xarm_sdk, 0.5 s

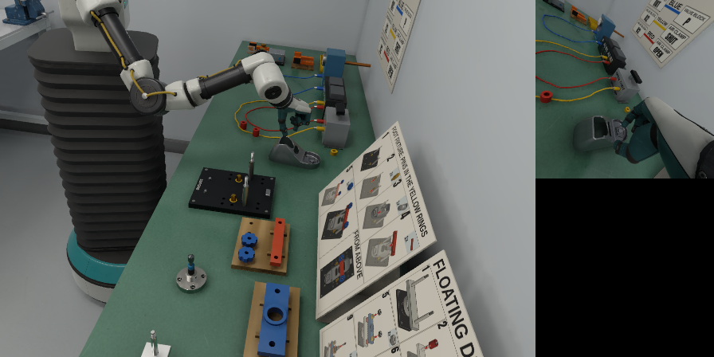R 559 -356 945, 9 7 -99, 83 55 12, 15, tips 15 26 124, 15 68 126, 7 43 74, -10 40 66, -21 39 60. Base. Camera 272 -1353 1511, 19 79 -59, 98 -16 10
arm.set_servo_cartesian([558.6, -355.8, 944.6, 173.2, -0.5, 123.4])
arm.set_gripper_position(129)
arm.move_thumb(15.0, 25.8, 124.2)
arm.move_index(15.1, 67.7, 125.5)
arm.move_middle(6.6, 43.0, 74.1)
arm.move_ring(-9.7, 40.4, 66.0)
arm.move_little(-21.0, 38.8, 59.9)
base.move(0.0, 0.0, 0.0)

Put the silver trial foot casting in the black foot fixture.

arm.set_servo_cartesian([589.2, -330.7, 913.5, 180.3, 2.2, 155.8])
arm.set_gripper_position(132)
arm.move_thumb(14.6, 25.3, 124.2)
arm.move_index(14.9, 67.7, 125.5)
arm.move_middle(6.5, 43.1, 73.7)
arm.move_ring(-9.7, 40.3, 65.9)
arm.move_little(-20.8, 38.7, 60.0)
base.move(0.0, 0.1, 0.0)
